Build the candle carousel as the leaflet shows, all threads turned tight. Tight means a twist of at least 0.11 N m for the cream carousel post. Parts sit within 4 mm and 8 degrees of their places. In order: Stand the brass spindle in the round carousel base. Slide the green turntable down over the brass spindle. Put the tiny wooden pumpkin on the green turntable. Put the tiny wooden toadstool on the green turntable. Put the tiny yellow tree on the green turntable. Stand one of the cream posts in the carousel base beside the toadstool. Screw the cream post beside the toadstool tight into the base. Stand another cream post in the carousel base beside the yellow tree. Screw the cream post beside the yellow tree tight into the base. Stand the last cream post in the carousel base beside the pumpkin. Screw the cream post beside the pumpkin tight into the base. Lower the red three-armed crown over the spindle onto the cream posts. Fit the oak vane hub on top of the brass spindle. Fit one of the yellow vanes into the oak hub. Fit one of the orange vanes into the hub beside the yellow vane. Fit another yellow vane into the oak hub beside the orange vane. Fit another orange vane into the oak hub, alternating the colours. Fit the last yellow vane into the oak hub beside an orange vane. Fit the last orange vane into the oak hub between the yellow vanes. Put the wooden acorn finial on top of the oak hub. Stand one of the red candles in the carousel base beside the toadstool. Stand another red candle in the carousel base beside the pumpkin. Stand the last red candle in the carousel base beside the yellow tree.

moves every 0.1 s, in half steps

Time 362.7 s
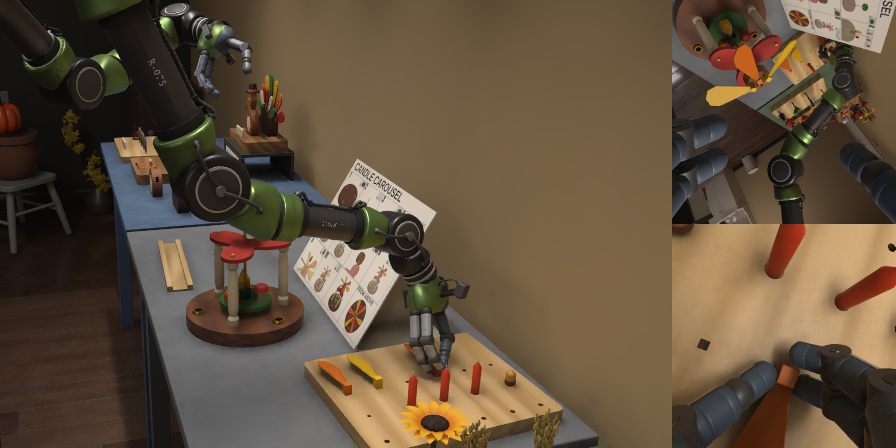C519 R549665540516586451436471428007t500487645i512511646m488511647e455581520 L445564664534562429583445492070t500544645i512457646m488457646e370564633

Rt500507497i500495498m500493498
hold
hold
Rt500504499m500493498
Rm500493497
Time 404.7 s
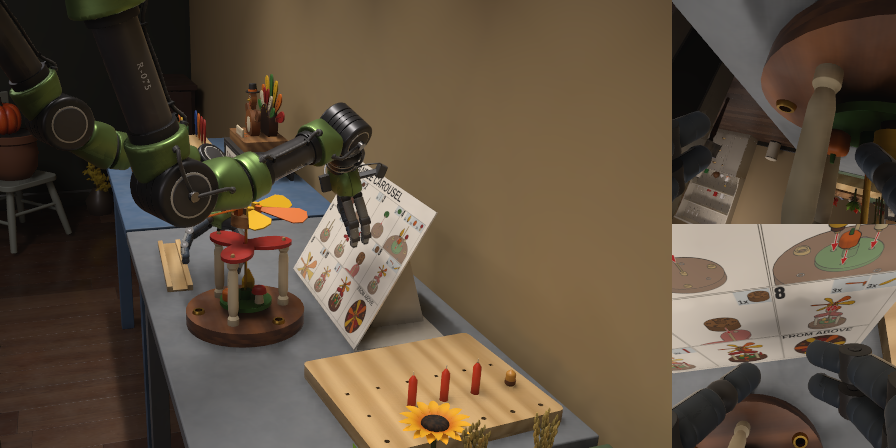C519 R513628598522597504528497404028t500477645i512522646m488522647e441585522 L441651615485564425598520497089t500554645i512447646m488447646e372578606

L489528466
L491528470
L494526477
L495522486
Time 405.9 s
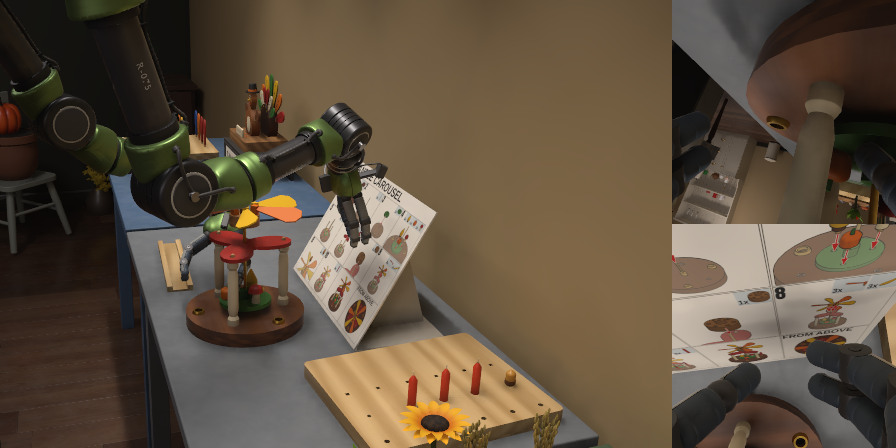C519 R514628598522597504528497404028t500477645i512522646m488522647e442585522 L442658611485564425598519497090t500554645i512447646m488447646e373578605

Lt500501500
Lt500499500
hold
hold
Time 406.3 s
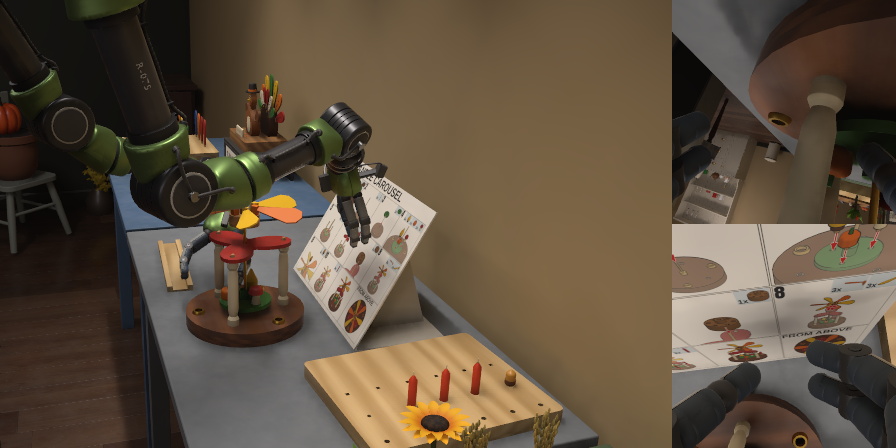C519 R513628598522597504528497404028t500477645i512522646m488522647e441585522 L442657611485564425598520497090t500555645i512447646m488447646e373578605

hold
hold
hold
L498498501
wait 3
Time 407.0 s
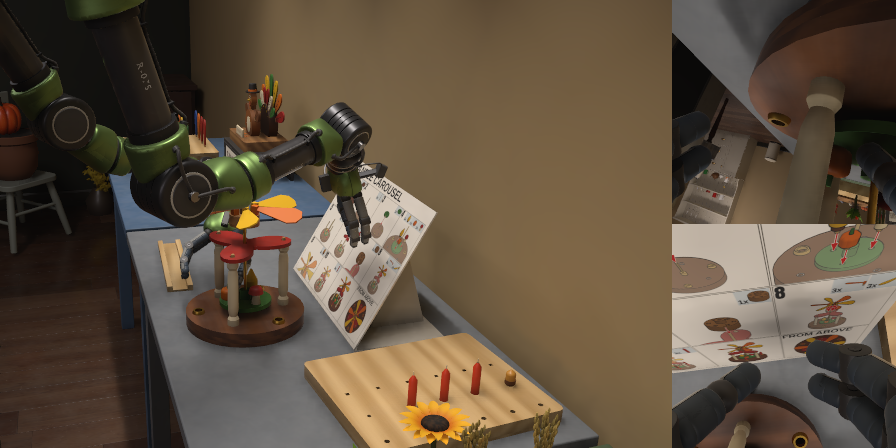C519 R513628598522597504528497404028t500477645i512522646m488522647e441585522 L442657611485564425598520497090t500554645i512447646m488447646e373578605

R520492469504514502500 L501484512
R543486436507528503500 L503472525
R557480407509540503500 L505462535
R559478396509544503500 L506460537
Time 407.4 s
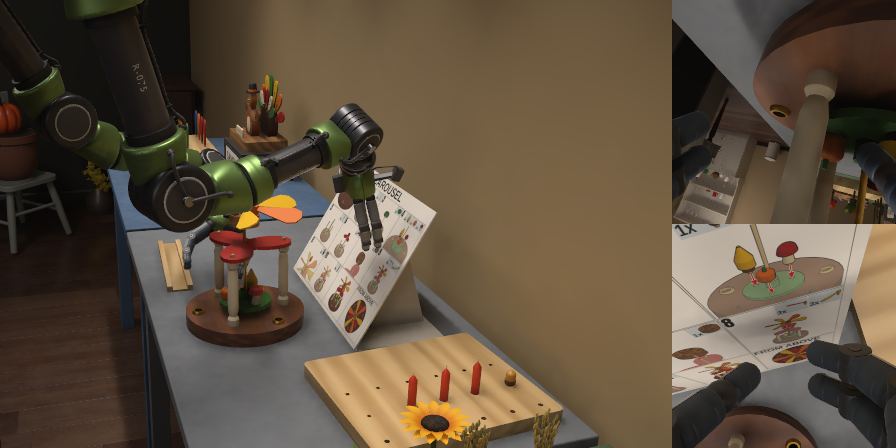C519 R521625587521598504511502401028t500477645i512522646m488522647e441586519 L443652616485564425598520497090t500554645i512447646m488447646e373577607

R557476389509544503500 L508458543499498498500
R555474391511544502500 L507454551498494497500
R560476397511544502500 L508444570495488493500
R568484409509544503500 L506436586495482489500
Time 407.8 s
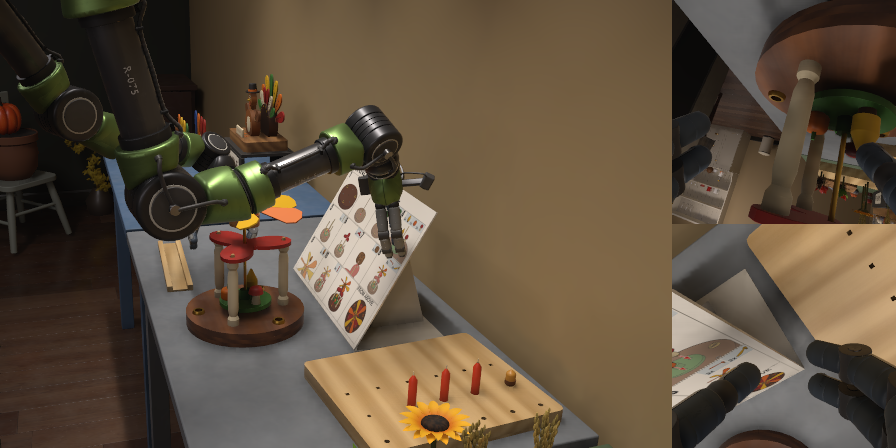C519 R532621568520598506483509402028t500477645i512522646m488522647e440587513 L445644626490563423598517502090t500554645i512447646m488447646e374575611

R586498435506544505500 L504432600492478486500
R604510464503544505500 L503430605491478484500
R615522493502542506500 L498428606492478481500
R617528511502542506500 L498426606493478483500
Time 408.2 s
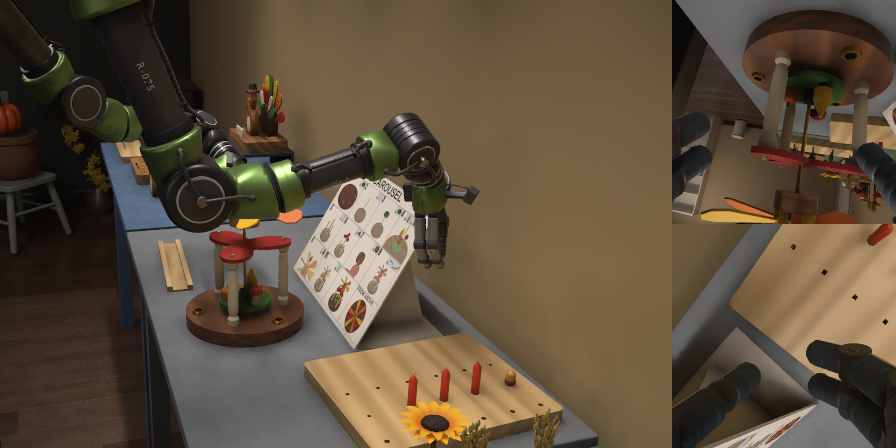C519 R551624562517598503457510410028t500477645i512522646m488522647e450584515 L446631645508560420599507515090t500554645i512447646m488447646e373571621

R612526514502542503500 L496426603495478482500
R602520509501542502500 L495422598496480483500
R567510505502528499500 L494420597496478483500
R531502503502514499500 L494420597494478485500
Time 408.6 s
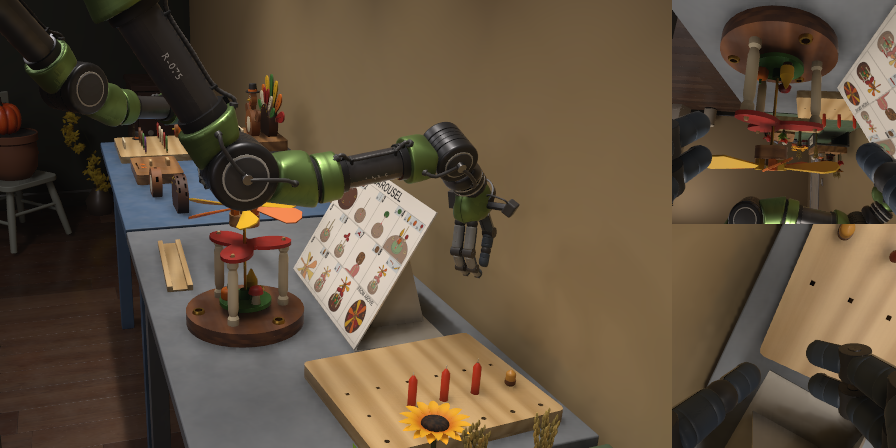C519 R567628563515599501439510422028t500477645i512522646m488522647e465577520 L446617664525556421596498528090t500554645i512447646m488447646e372565630

L490424595494478485500
L487430587495480486500
L488452557498486490500
L494476526
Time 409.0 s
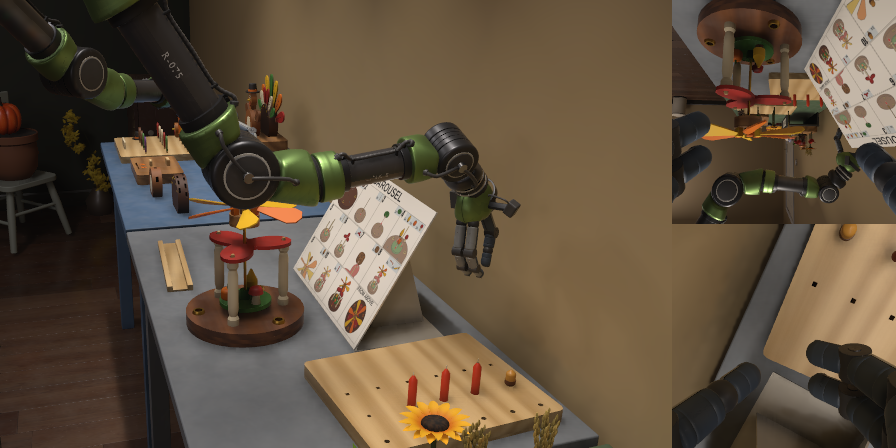C519 R567628564516599501438511422028t500477645i512522646m488522647e466576520 L445607678537551423592492539090t500554645i512447646m488447646e370559638

hold
hold
L498498497
hold
hold
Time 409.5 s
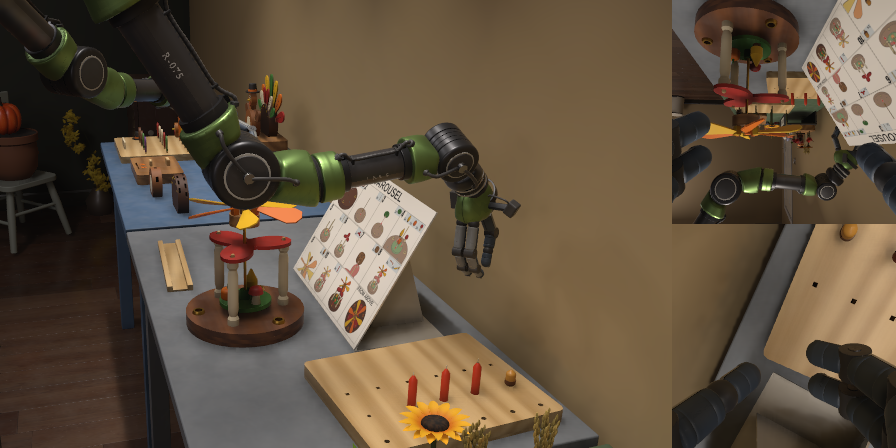C519 R567628564516599501438511422028t500477645i512522646m488522647e466576520 L445606678538551423592491539090t500554645i512447646m488447646e369559639

L496498498
L495498496
hold
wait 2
R497500500
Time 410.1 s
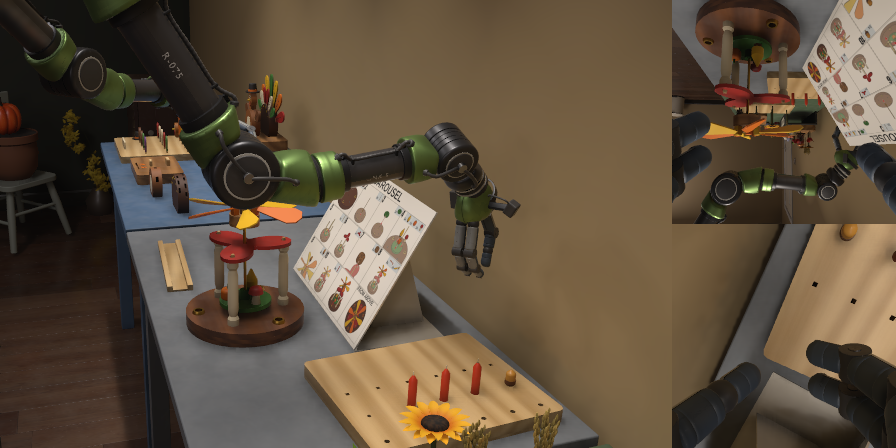C519 R567628564516599501438511422028t500477645i512522646m488522647e466576520 L445606678538551423592491539090t500554645i512447646m488447646e369560638

R497508500e502508503 L498508497e502506503
R497524500e502524503 L499524498e502522503
R499544498e504540502 L499544498e503538505
R499556498e504550502 L499554498e505544507
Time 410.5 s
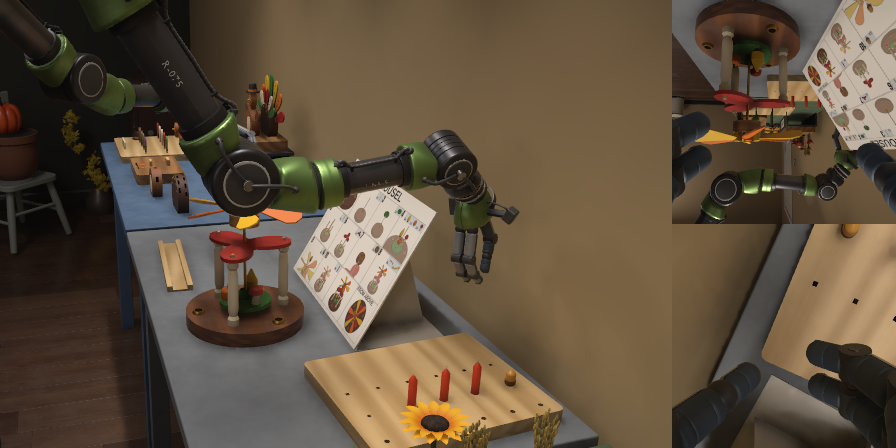C519 R567632564516599501438511422028t500477645i512522646m488522647e466580520 L445610678538551423592491539090t500554645i512447646m488447646e369563638

R499558498e504550502 L499558498e503546505
R499552498e502550503 L499552498e502546503
R497538500e502546503 L496538498e501546502
R497520500 L496520498e501528502
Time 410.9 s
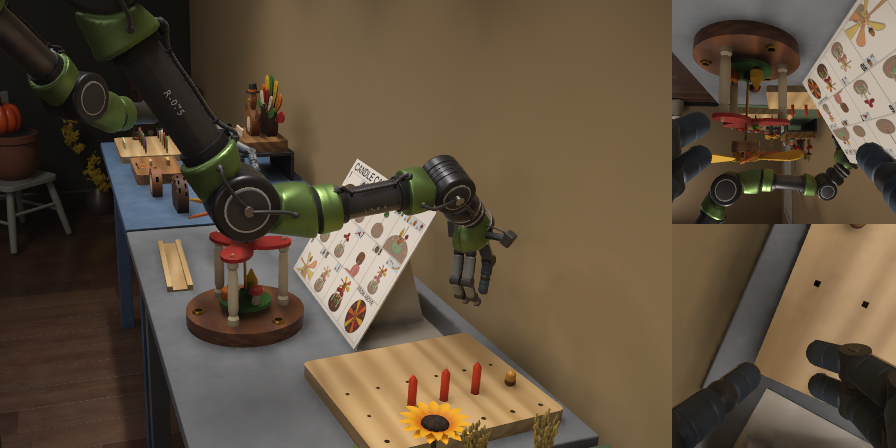C519 R568642564516599501438511422028t500477645i512522646m488522647e466590520 L445620678538551423592491539090t500554645i512447646m488447646e369573639

hold
R499498498
L498498497
hold
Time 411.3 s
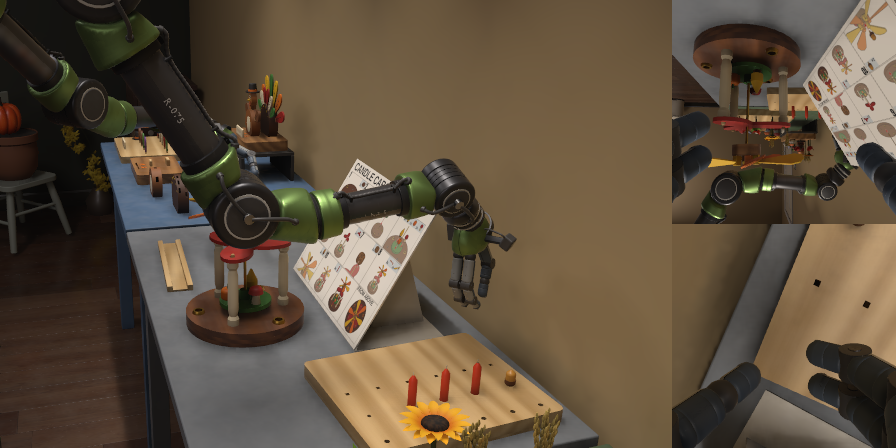C519 R567643564516599501438511422028t500477645i512522646m488522647e466591520 L445621678538551423592491539090t500554645i512447646m488447646e369575638

hold
R507508478502514503500
R517520454504530509500
R523534425504540512500
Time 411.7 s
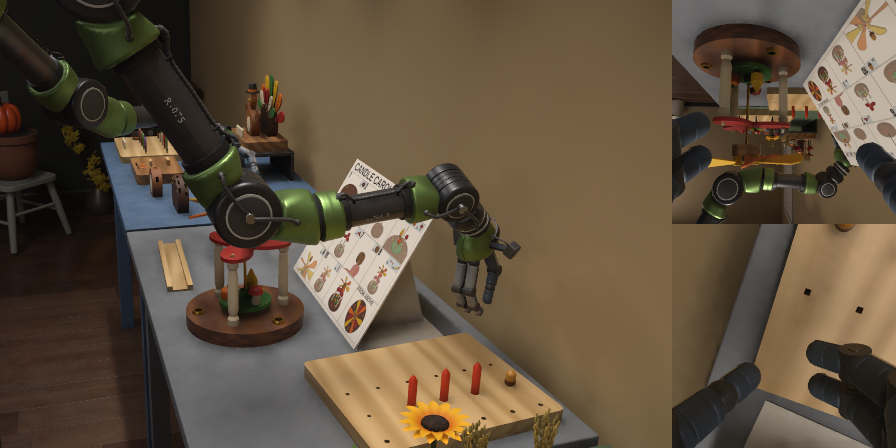C519 R569645559512599501430509430028t500477645i512522646m488522647e467591520 L445621678538551423592491539090t500554645i512447646m488447646e369575638

R528542407501542512500
R530546396499542513500
R533544394499540513500
R536538404501538512500
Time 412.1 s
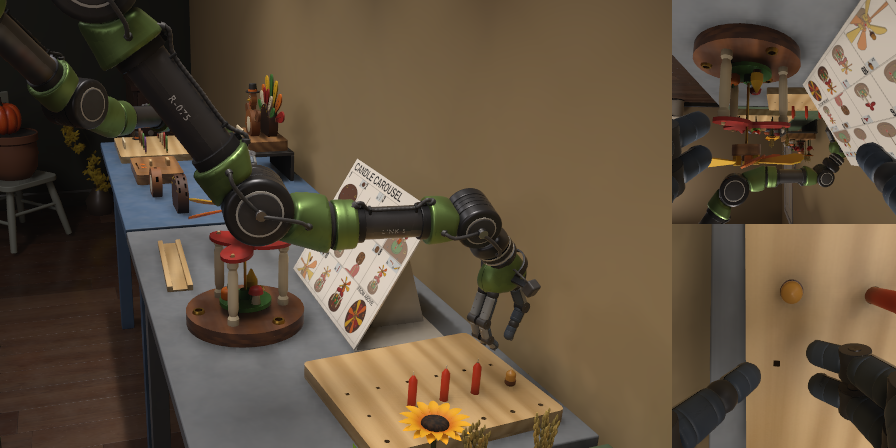C519 R575653541504600499414503450028t500477645i512522646m488522647e472588516 L445621678538551423592491539090t500554645i512447646m488447646e369575638

R533534421502532510500
R523520452502520506500
hold
R501500494
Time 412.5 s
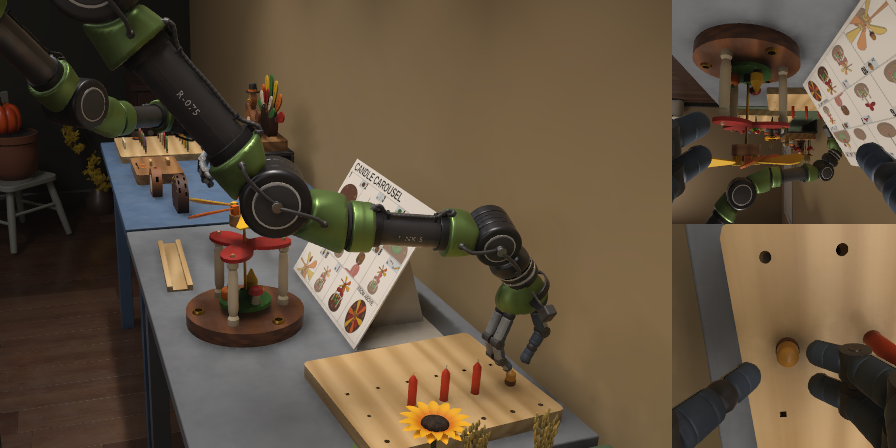C519 R579657533500600500408500460028t500477645i512522646m488522647e479584513 L445621678538551423592491539090t500554645i512447646m488447646e369575638

hold
hold
R497510500500500500500
R498522501
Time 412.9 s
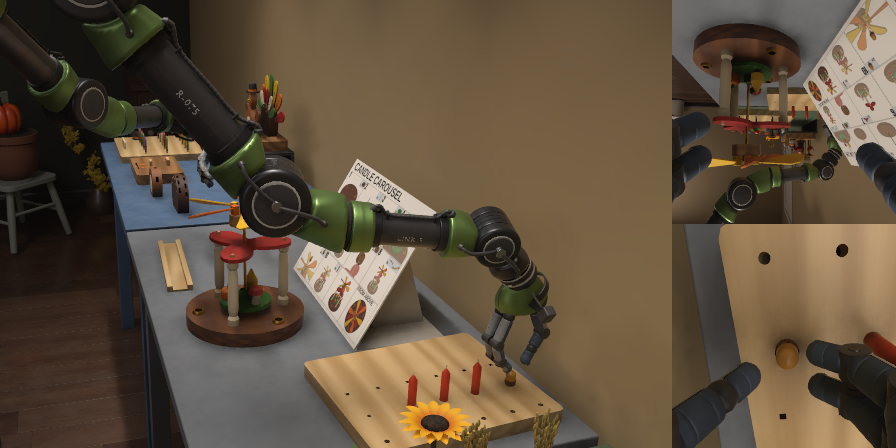C519 R579658533500600500408500460028t500477645i512522646m488522647e479584513 L445621678538551423592491539090t500554645i512447646m488447646e369575638

R498528501
R497526500
R497522500
R497516500
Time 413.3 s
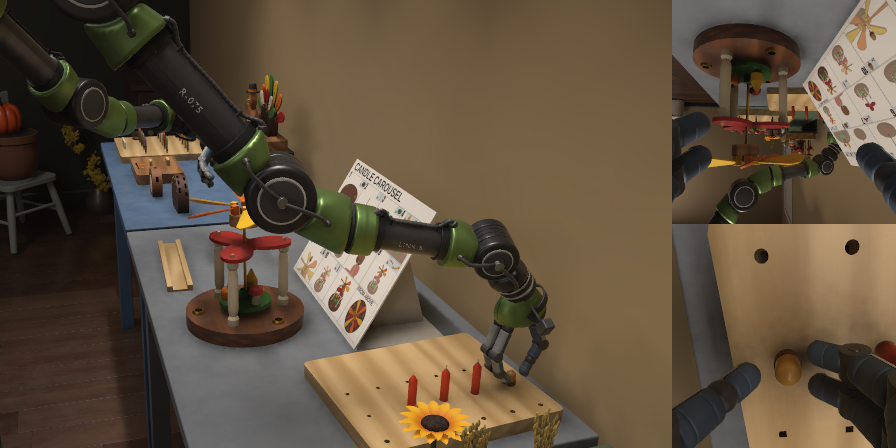C519 R579663533500600500408500460028t500477645i512522646m488522647e481583513 L445621678538551423592491539090t500554645i512447646m488447646e369575638

R497508500
hold
hold
Rt500504500i500496500m500496500
Rm500495500
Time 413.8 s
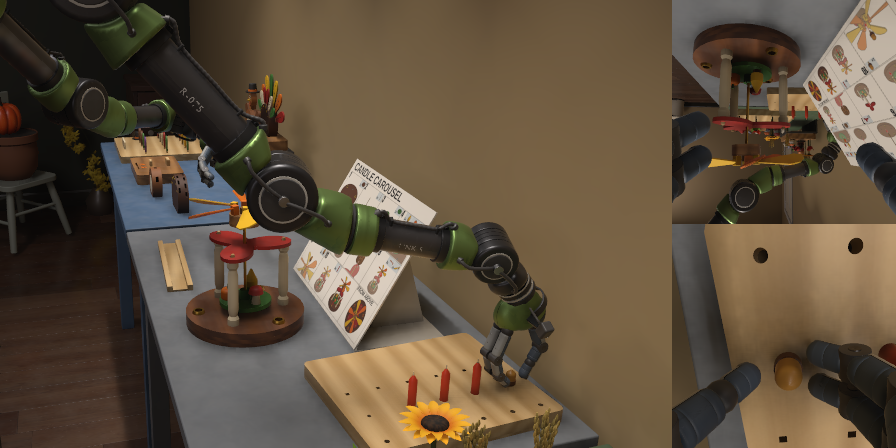C519 R579664533500600500408500460027t500477645i512522646m488522647e481582513 L445621678538551423592491539090t500554645i512447646m488447646e369575638

Rt500504500i500495500
Rt500504500i500495500m500495500
Rt500504500i500495500m500495500
Rt500504500i500495500m500495500
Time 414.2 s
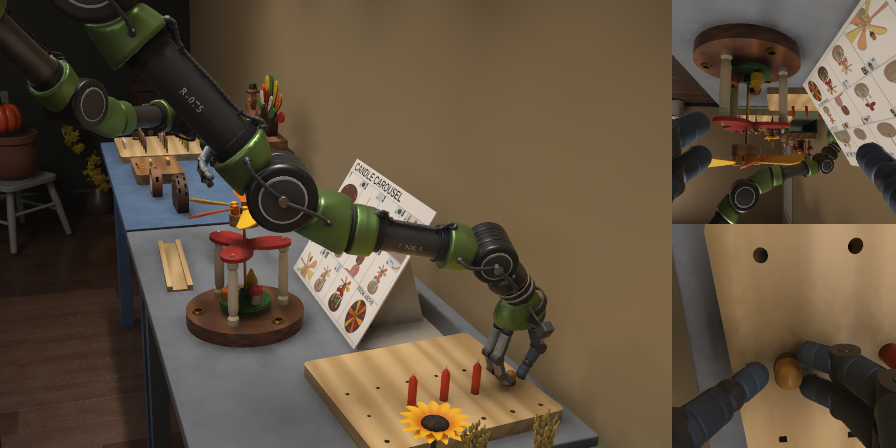C519 R579664533500600500408500460016t500482645i512516646m488516647e481582513 L445621678538551423592491539090t500554645i512447646m488447646e369575638

Rt500504500i500495500m500495500
Rt500504500i500495500m500495500
Rt500504500i500495500m500495500
Rt500499500i500498500m500500499
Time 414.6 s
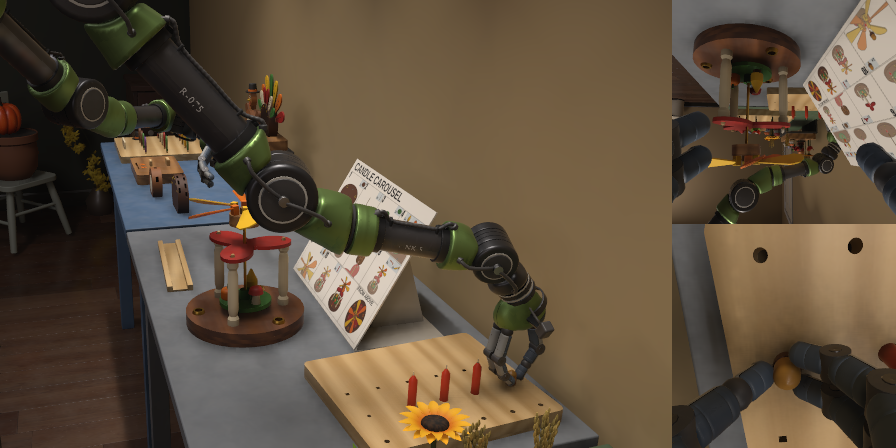C519 R579664533500600500408500460009t500486646i512512647m488512647e481582513 L445621678538551423592491539090t500554645i512447646m488447646e369575638

Rt500503499i500498499m500497499
Rt500506497i500496498m500495498
Ri500497498
Ri500497499m500496499
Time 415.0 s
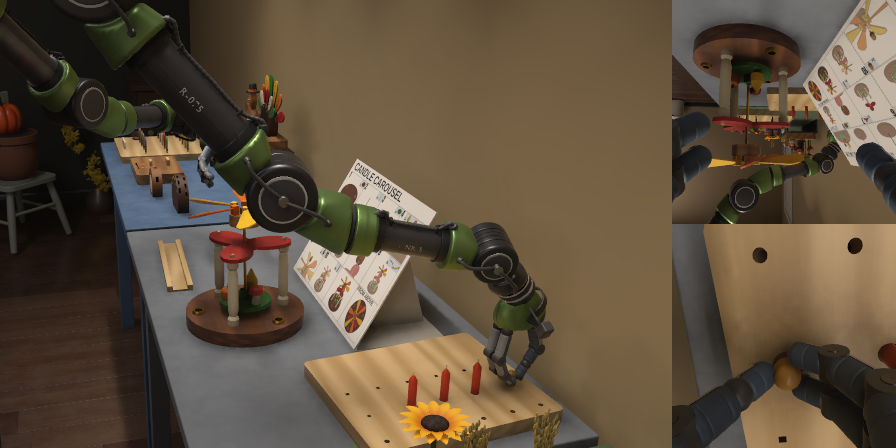C519 R579664533500600500408500460007t500487645i512511646m488511647e481582513 L445621678538551423592491539090t500554645i512447646m488447646e369575638

Rt500504499
hold
Rm500495498
hold
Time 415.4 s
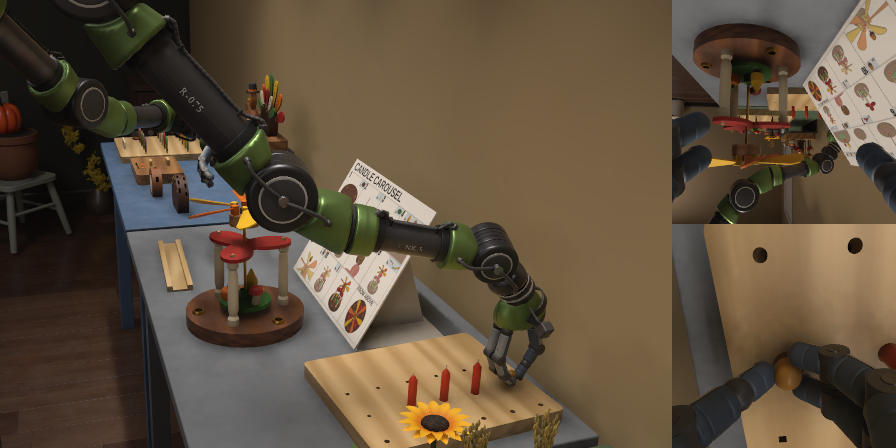C519 R579664533500600500408500460007t500487645i512511647m488512647e481582513 L445621678538551423592491539090t500554645i512447646m488447646e369575638

hold
R497488500i500496498
R497478500t500505498
R494470502
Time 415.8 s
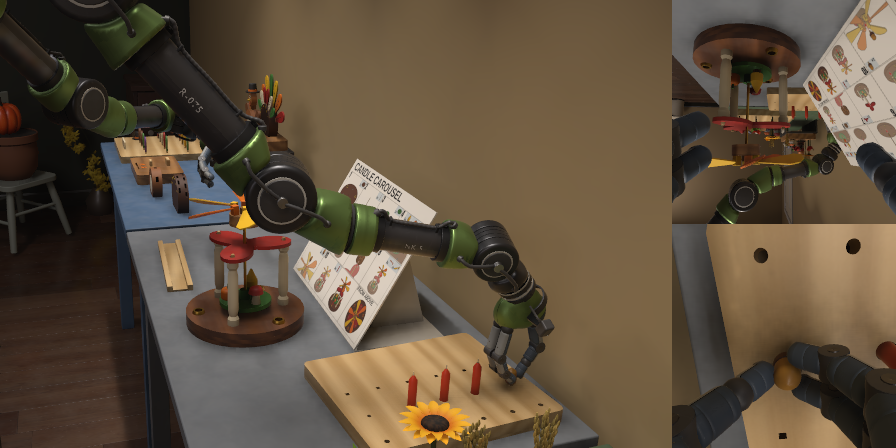C519 R579663533500600500408500460007t500487645i512511646m488511647e480583513 L445621678538551423592491539090t500554645i512447646m488447646e369575638

R489468505500498500500i500497499
R474470516500492503500m500495498
R459470526498486504500
R441464541498480504500i500496499
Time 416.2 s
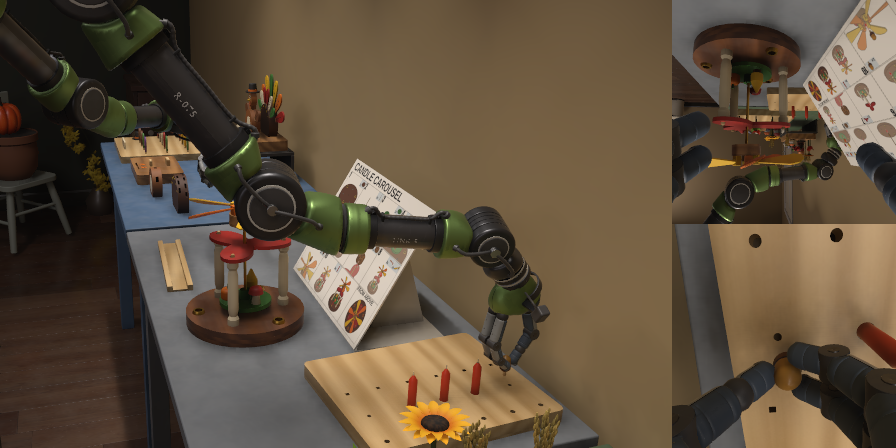C519 R576658535499600499410499457007t500487645i512511646m488511647e476586514 L445621678538551423592491539090t500554645i512447646m488447646e369575638

R423458551498476504500
R412450556499472506500t500505498
R406446558499470506500m500494498
R408440557498470504500i500496498
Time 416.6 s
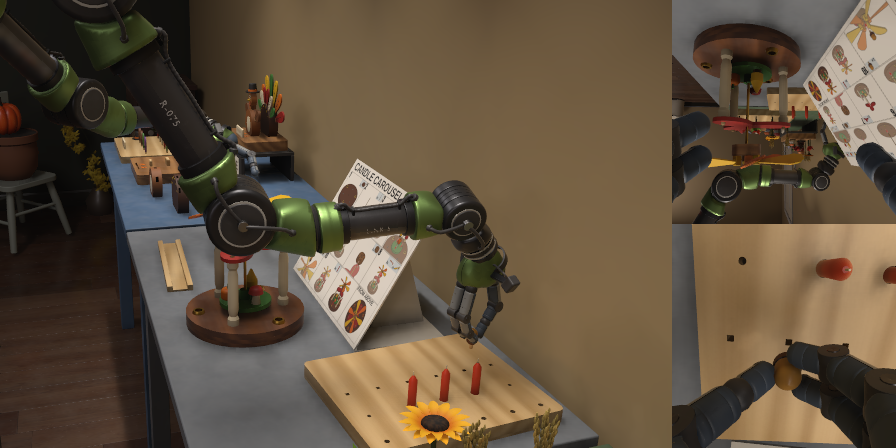C519 R561650545497600498418496443007t500487645i512511647m488511647e464593515 L445621678538551423592491539090t500554645i512447646m488447646e369575638

R407438555500472503500
R409436554500472503500
R407436552500472503500
R407434552500470503500
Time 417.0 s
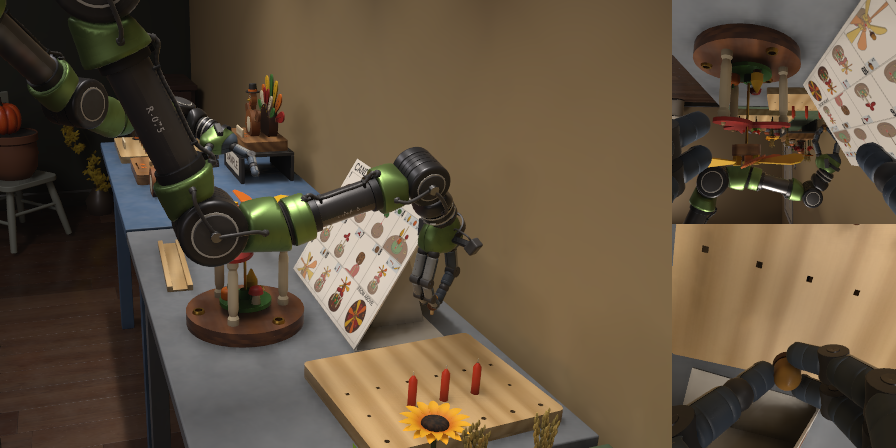C519 R545638555497600496430495429007t500487645i512510646m488511647e454597516 L445621678538551423592491539090t500554645i512447646m488447646e369575638

R406434551500470503500
R408434550500470503500
R408436550501472502500
R406438551501472502500
